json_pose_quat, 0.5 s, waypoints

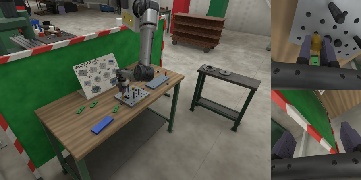R 513 -150 1552, 0 0 -100, 0 100 0, 94. L 188 105 956, 0 1 -100, -65 76 0, 22. Base. Camera 507 1189 1739, -31 -76 -57, -93 38 -1
{"right": {"position": [0.513, -0.150, 1.552], "rotation": [0.000, 0.000, 1.000, 0.000], "gripper": 0.094}, "left": {"position": [0.188, 0.105, 0.956], "rotation": [0.002, -0.349, 0.937, 0.003], "gripper": 0.022}, "base": [0.000, 0.000, 0.000]}

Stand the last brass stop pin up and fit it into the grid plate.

{"left": {"position": [0.188, 0.105, 0.952], "rotation": [0.005, -0.349, 0.937, 0.000], "gripper": 0.000}}
